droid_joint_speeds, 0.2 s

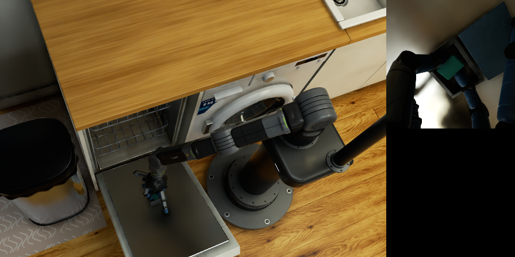R joints 8 118 -27 33 -100 -45 -67, 538 -67 321, 17 37 -91, -97 -8 -21, 22, tips 0 -19 146, 103 0 138, 0 19 146, -102 0 139. Camera 798 360 2298, -26 -31 -91, -91 39 13

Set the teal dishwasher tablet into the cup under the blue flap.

[0.00, 0.00, 0.00, 0.00, 0.00, 0.00, 0.00, 0.87, 0.000, -0.017, 0.007, -0.018, 0.000, 0.016, 0.001, 0.022, 0.007, 0.016, 0.000, 0.017]
